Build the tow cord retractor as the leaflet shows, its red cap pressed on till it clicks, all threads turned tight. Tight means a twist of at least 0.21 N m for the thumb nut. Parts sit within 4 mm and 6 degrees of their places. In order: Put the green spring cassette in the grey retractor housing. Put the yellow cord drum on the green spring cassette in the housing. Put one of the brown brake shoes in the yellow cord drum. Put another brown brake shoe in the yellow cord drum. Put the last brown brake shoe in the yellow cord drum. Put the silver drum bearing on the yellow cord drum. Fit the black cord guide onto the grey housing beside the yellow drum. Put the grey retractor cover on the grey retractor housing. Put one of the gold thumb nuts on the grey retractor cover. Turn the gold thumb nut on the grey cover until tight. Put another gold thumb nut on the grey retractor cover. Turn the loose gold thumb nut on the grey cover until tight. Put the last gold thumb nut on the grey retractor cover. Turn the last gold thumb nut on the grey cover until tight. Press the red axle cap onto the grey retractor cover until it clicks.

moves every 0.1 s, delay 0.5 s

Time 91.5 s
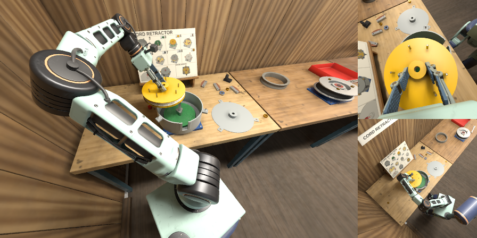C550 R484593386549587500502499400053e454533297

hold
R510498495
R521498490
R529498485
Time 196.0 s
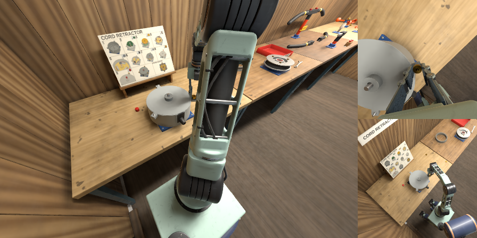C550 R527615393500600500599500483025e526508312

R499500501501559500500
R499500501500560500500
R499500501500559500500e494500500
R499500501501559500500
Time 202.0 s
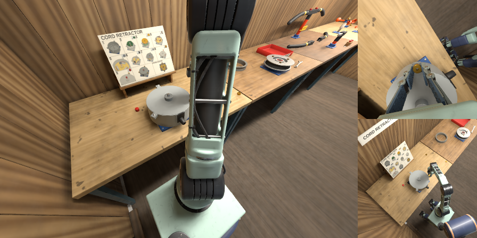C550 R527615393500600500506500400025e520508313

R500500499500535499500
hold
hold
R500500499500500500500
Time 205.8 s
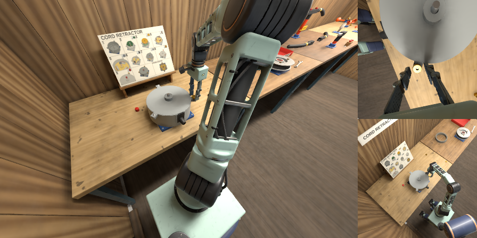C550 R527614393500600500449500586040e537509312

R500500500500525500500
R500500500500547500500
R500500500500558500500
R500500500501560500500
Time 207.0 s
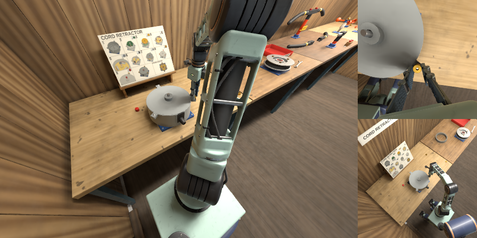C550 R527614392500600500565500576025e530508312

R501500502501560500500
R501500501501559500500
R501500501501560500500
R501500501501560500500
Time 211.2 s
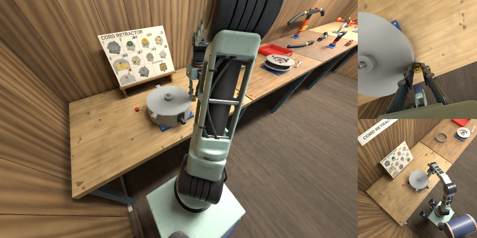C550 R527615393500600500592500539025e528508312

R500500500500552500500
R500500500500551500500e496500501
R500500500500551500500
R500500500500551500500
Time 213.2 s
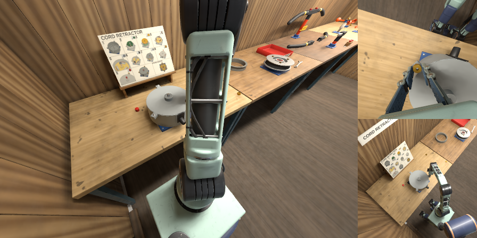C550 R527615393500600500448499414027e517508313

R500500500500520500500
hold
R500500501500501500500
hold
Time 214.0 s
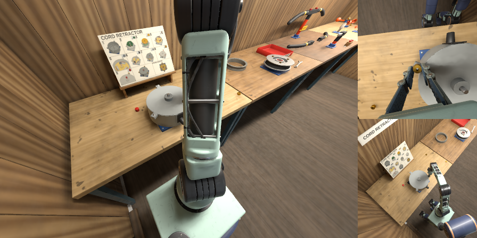C550 R527615393500600500423500436026e515508313

R501500499500509500500
hold
hold
R500500499500502500520
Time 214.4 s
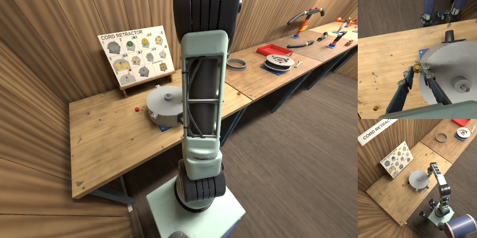C550 R527615393500600500418500443025e515508313

hold
R500500500
hold
hold
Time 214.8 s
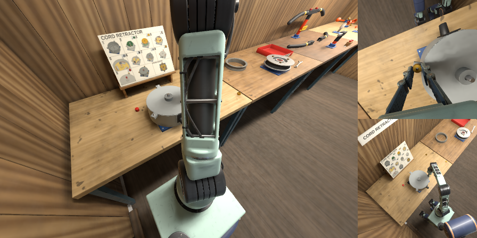C550 R527615393500600500410500457026e514508313

hold
hold
hold
R500494500
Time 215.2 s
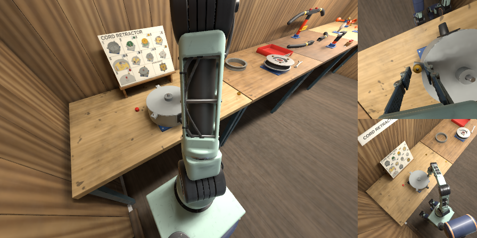C550 R527615393500600500409500458046e514508313

R500486500
R500478500
R500476499
R500484500
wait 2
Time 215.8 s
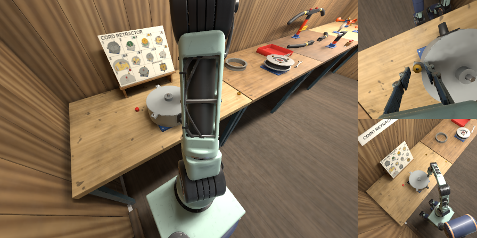C550 R527614393500600500409500458046e514508313

hold
hold
B500498500
B501495500
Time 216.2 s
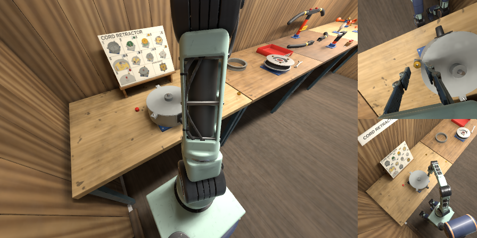C550 R527605393500600500409500458046e515507310

R501500500 B501492500
B502489500
B502486500
R500500500 B503482500
B503480499
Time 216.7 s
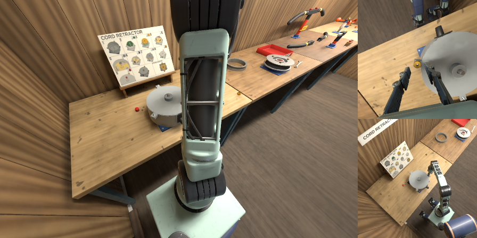C550 R527605393500600500409500458046e515507310

B504477499
B504474500
B505472500
B505470500
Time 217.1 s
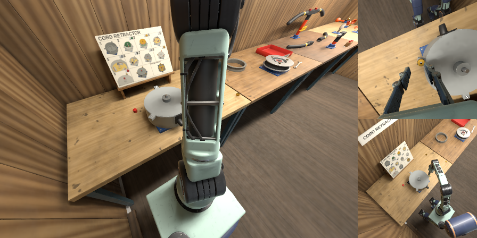C550 R527605393500600500409500458046e515507310

B505468499
B505465499
B506464499
B506463500
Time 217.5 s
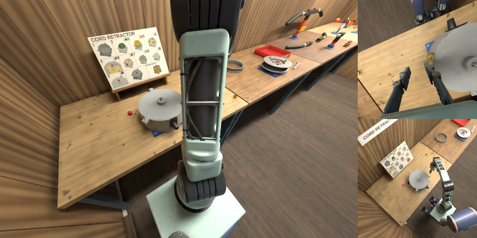C550 R527605393500600500409500458046e515507310

B506463500
B506461500
B506461499
B506460499
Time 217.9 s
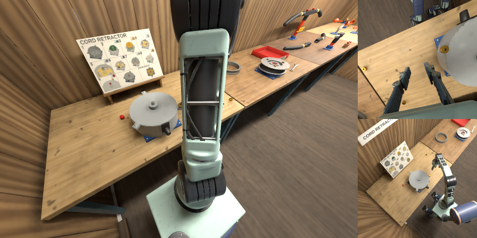C550 R527605393500600500409500458046e515507310

B506461499
B507461500
B506462500
B506462500
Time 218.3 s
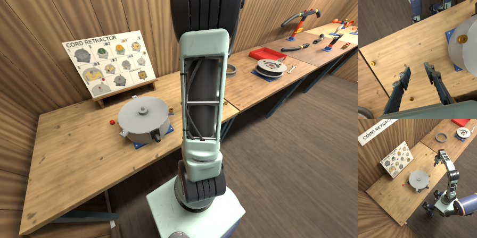C550 R527605393500600500409500458046e515507310

B506464499
B506466499
B505468500
B505469500
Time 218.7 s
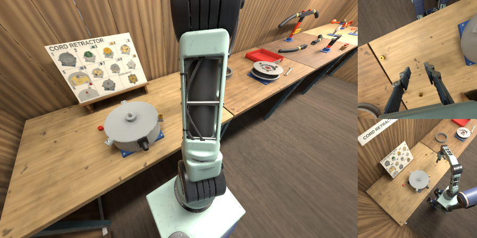C550 R527605393500600500409500458046e514507310

B504471499
B504473499
B504476500
B504479500
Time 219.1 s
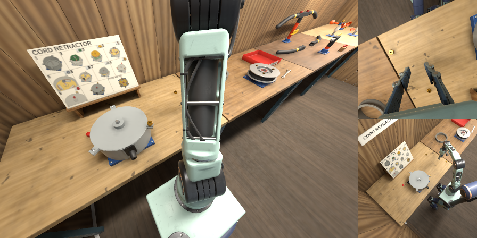C550 R527605393500600500409500458046e514507310

B503482500
B502485500
B502488500
B502491500
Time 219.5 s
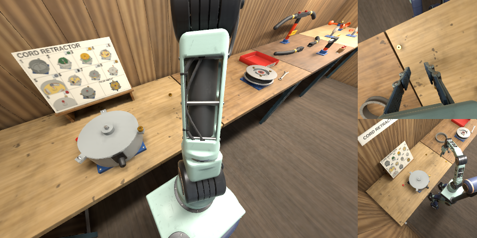C550 R527605393500600500409500458046e514507310

B501494500
hold
hold
hold
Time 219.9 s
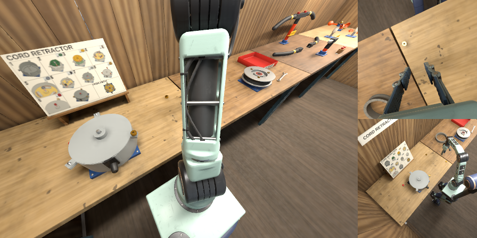C550 R527605393500600500409500458046e514507310

hold
hold
R503505496500492500500
R505511492500483500500
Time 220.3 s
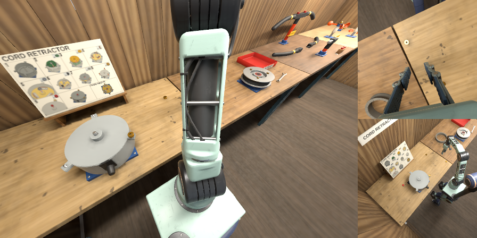C550 R527605393500600500409500458046e514507310

R508517489500476500500
R510520487500471500500
R512523484500466500500
R513525482500463500500
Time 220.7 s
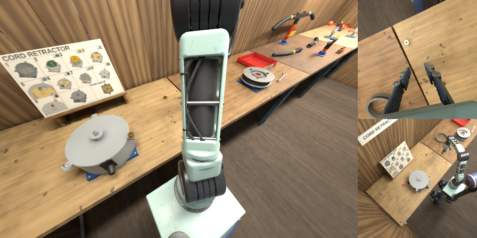C550 R527605393500600500410500457046e515507310

R512526482500462500500
R512526482500461500500
R513526482500461500500
R513526483500462500500
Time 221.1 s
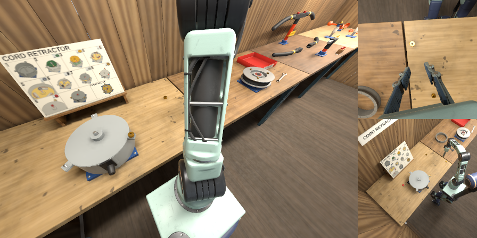C550 R531613387500600500433500426046e517506309

R510527485500467500500
R508528488500474500500
R505520494500486500500
R502510498
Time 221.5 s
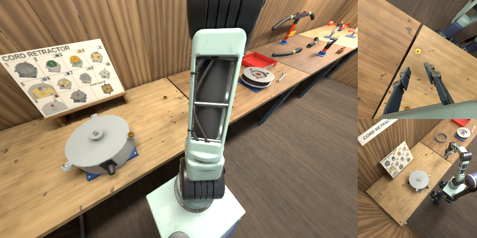C550 R536625379500600500484500401046e520506308

R499504500
hold
R500501500
hold
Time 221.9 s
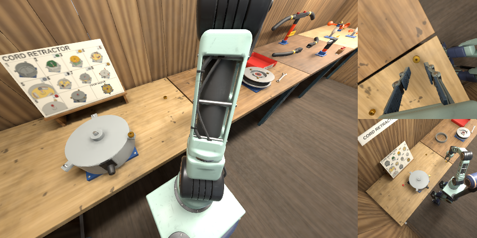C550 R541636374500600500528500404046e524507310

hold
hold
R507505502
R513511504
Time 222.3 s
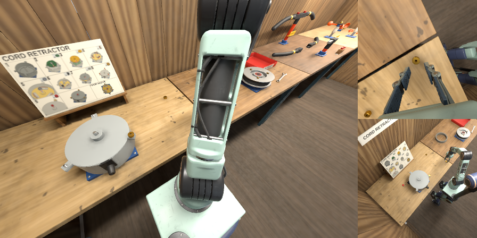C550 R541638373500600500529500404046e524507311

R511516503500499500500
R506517501
R502515500
R501512500
R500506500
hold
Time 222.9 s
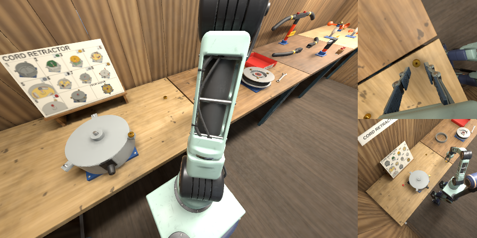C550 R544640374500600500529500404046e526509314

hold
R500500500500500500469
hold
hold
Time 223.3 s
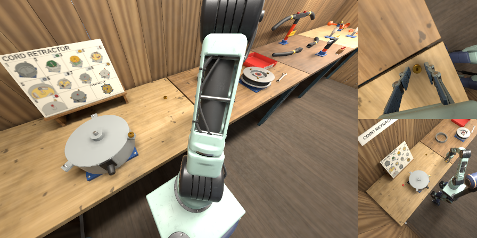C550 R545647374500600500529500404046e527511318

R500500501
hold
hold
hold
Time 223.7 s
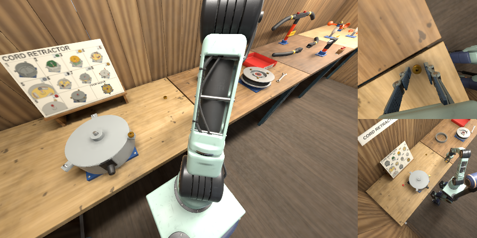C550 R545647374500600500529500404040e527511318

hold
R490488498500493499500
R478476497500485499500
R464475496500475500500
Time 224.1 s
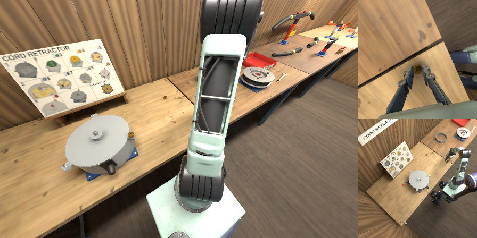C550 R545647375500600500529500404025e527511318

R454482495499467500500e493490481
R449486495499464500500
R448486495500463500500
R449486494500464501500
R448486494499463501500
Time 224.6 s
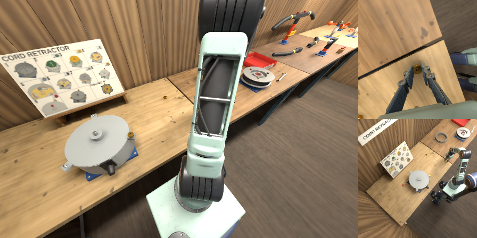C550 R541642374501600500540500408025e525509314

R449486495499463500500
R448486495499463500500
R448485494500463501500
R448486495500464501500
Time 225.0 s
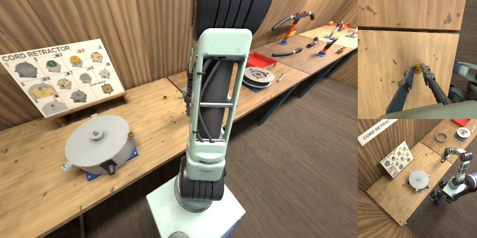C550 R520635372501600500580499440025e521505307

R448486495500464501500
R448486495499463500500
R448485495499463500500
R449486495500464501500
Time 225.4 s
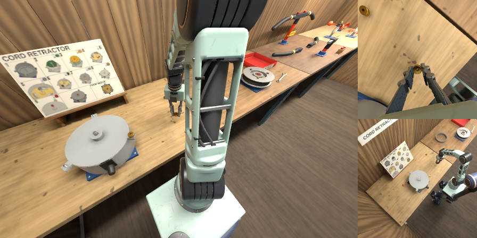C550 R497629369501600500600499492025e516504303

R448486495500463501500
R448486494500463500500
R449486495500464500500
R449486495500464501500
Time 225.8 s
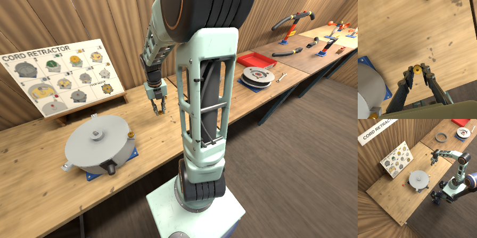C550 R475623366501600500589499546025e512504303

R449486495500463501500e486513520
R449486495500463500500
R449486495500464500500
R448486494500464501500
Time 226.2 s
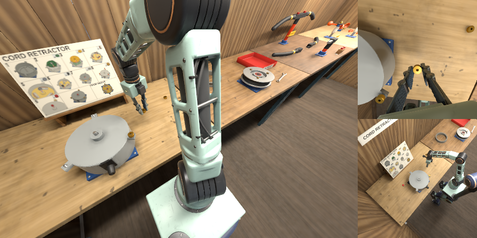C550 R452616364501600500551499586025e507506307

R449486494500464501500
R449486495500463500500
R449486495500464500500
R449488495500464500500
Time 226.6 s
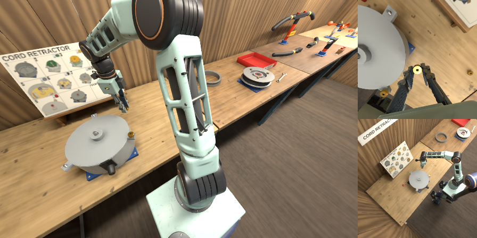C550 R430610361501600500498500600025e500512315

R456494495500469501500
R466501496500476501500
R481504498500486501500
R493505500
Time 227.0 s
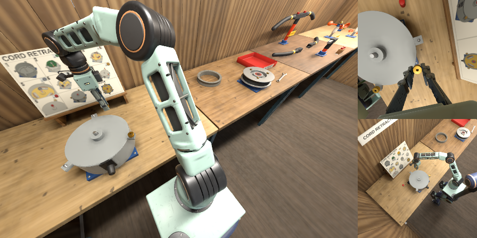C550 R408604359501600500446501584025e487521323

R499504501
R500504501
R500504500
hold
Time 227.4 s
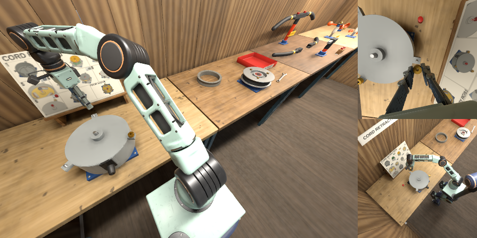C550 R389601356501600499414501551025e471534325

R500502500
R500502500
R500502500
R500501500
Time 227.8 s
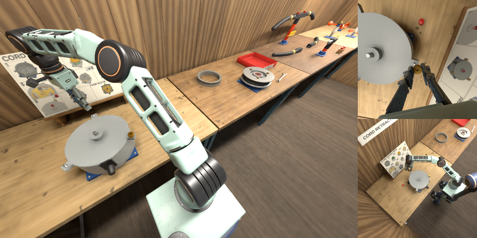C550 R387604356500600500412500547025e469536325

hold
hold
hold
R504509498
